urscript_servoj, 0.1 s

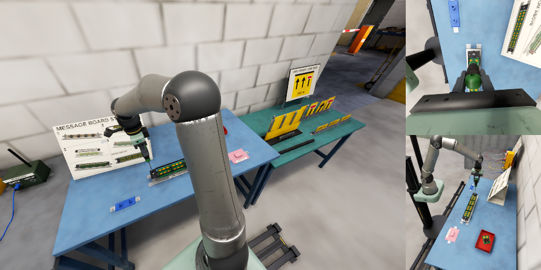R joints 14 20 27 101 -13 63 114, 519 49 227, -2 -6 -100, 99 -11 -1, 31. Torso joints 553. Base. Camera 1 100 713, 61 -44 -66, -59 -81 0
servoj([0.2471, 0.3477, 0.4649, 1.7619, -0.2303, 1.1075, 1.9864])
rq_move(183)
set_torso([0.553])
set_base([0.000, 0.000, 0.0000])

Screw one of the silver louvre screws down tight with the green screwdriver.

servoj([0.3061, 0.3425, 0.5366, 1.7833, -0.2642, 1.0790, 1.5478])
rq_move(205)
set_base([0.000, 0.000, -0.0002])
